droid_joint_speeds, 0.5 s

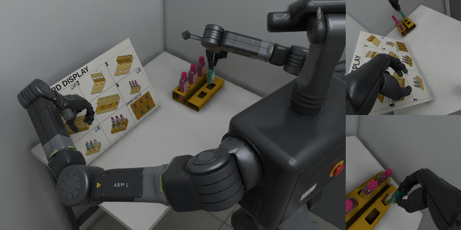R joints 56 35 -56 83 24 -99 90, 567 -310 151, 0 0 -100, 53 -85 0, 12, tips 15 32 124, 24 60 126, 6 57 125, -10 42 56, -22 41 51. L joints 57 35 -35 62 84 -89 -64, 556 268 191, -1 -1 -100, -23 97 -1, 32, tips 15 -23 125, 24 -70 125, 6 -71 125, -10 -40 66, -22 -39 60. Torso joints 381. Base. Camera -268 551 1074, 55 -44 -71, -62 -78 0

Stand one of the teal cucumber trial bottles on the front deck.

[-0.01, -0.11, 0.02, -0.20, -0.06, -0.08, 0.18, 1.00, 0.000, 0.000, 0.000, 0.000, 0.000, 0.000, 0.000, 0.000, 0.000, 0.001, 0.003, -0.003, 0.000, 0.000, 0.000, 0.00, 0.00, 0.00, 0.00, 0.00, 0.00, 0.00, 0.66, 0.000, 0.000, 0.000, 0.000, 0.000, 0.000, 0.000, 0.000, 0.000, 0.000, 0.000, 0.000, 0.000, 0.000, 0.000, 0.000, 0.000, 0.000, 0.000]
